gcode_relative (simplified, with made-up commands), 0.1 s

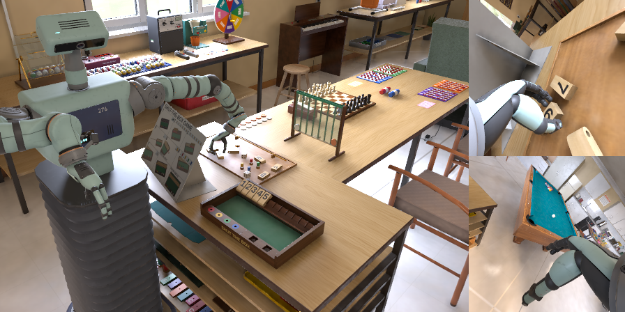R 433 -173 382, 0 0 -100, 100 0 0, 81, tips 13 -10 103, 20 89 104, 5 90 105. L -47 644 24, 15 -9 -98, 50 87 0, 36, tips 13 -15 104, 20 -65 106, 6 -64 105. Base. Camera 1228 -469 973, -63 60 -50, 69 73 1

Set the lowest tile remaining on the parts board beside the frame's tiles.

G4 P0
